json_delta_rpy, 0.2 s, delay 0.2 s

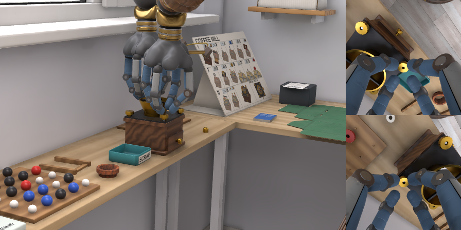R 608 16 136, -5 7 -100, 8 99 6, 26, tips 0 -23 178, 24 0 179, 0 23 179, -22 0 179. L 509 132 136, 6 -8 -100, -99 8 -7, 26, tips 0 23 178, 24 -1 179, 0 -23 179, -23 0 178. Camera 7 1529 461, 32 -92 -23, -94 -33 4

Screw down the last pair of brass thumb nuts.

{"right": {"position": {"x": -1.2, "y": 0.5, "z": -0.6}, "rotation": {"roll": 3.4, "pitch": -1.5, "yaw": 17.0}, "grip": 0.07, "thumb": {"thumb_x": 0.0, "thumb_y": 2.9, "thumb_z": -0.2}, "index": {"index_x": -2.3, "index_y": 0.0, "index_z": 0.1}, "middle": {"middle_x": 0.0, "middle_y": -1.9, "middle_z": -0.8}, "ring": {"ring_x": 2.3, "ring_y": 0.0, "ring_z": 0.1}}, "left": {"position": {"x": 0.0, "y": 0.2, "z": -1.0}, "rotation": {"roll": -3.5, "pitch": 1.5, "yaw": 17.4}, "grip": 0.08, "thumb": {"thumb_x": 0.0, "thumb_y": -1.4, "thumb_z": -0.2}, "index": {"index_x": -2.8, "index_y": 0.1, "index_z": 0.2}, "middle": {"middle_x": 0.0, "middle_y": 1.9, "middle_z": 0.2}, "ring": {"ring_x": 2.2, "ring_y": 0.0, "ring_z": -0.6}}}
